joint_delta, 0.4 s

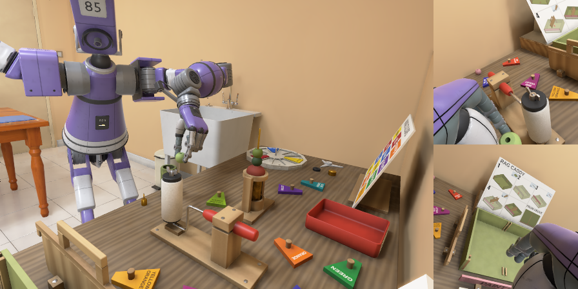R joints 27 122 29 106 109 -67 31, 486 -317 1145, 0 0 -100, 100 0 0, 96, tips 15 -12 123, 21 106 124, 4 106 125, -13 107 122. L joints 133 47 -102 109 64 -57 83, 589 100 931, 3 -31 -95, -100 -9 0, 14, tips 15 -26 125, 15 -66 126, 7 -44 69, -10 -41 61. Torso joints 336. Base. Camera 1154 -179 1144, -79 54 -27, 55 83 5

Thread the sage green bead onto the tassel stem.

R501501501498502498499500 L562560521401657495292486t500495499i501505499m500500500r500500501 T498 B500500500
